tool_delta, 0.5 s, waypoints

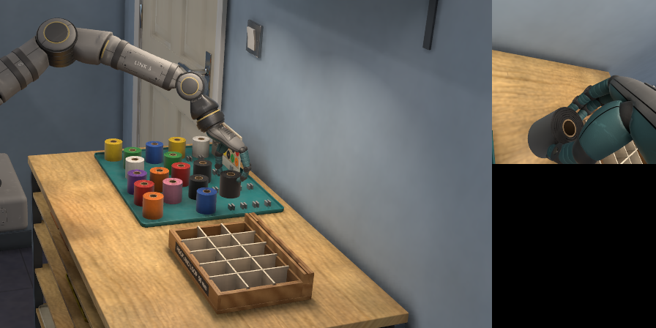R 12 672 1723, 0 100 0, 88 0 -47, 41, tips 13 11 105, 18 65 105, 3 65 105. Base. Camera 803, 2 35 94, 100 -7 0

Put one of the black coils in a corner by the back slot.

R423566511500500527486t501518497i500488498m500494499
